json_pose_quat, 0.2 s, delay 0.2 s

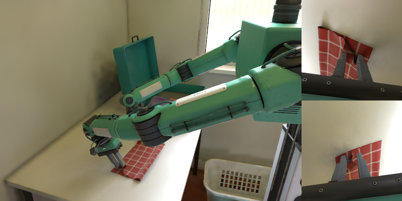R 547 -206 788, -45 17 -88, -88 10 47, 23. L 612 36 788, -48 -1 -88, 86 -21 -47, 23. Base. Camera 356 821 1443, 14 -91 -40, -99 -15 1
{"right": {"position": [0.547, -0.206, 0.788], "rotation": [0.120, 0.633, -0.733, -0.219], "gripper": 0.023}, "left": {"position": [0.612, 0.036, 0.788], "rotation": [0.153, -0.752, -0.611, 0.194], "gripper": 0.023}, "base": [0.000, 0.000, 0.000]}

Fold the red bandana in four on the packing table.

{"right": {"position": [0.574, -0.212, 0.789], "rotation": [0.119, 0.636, -0.731, -0.216]}, "left": {"position": [0.641, 0.037, 0.786], "rotation": [0.156, -0.751, -0.611, 0.197]}}
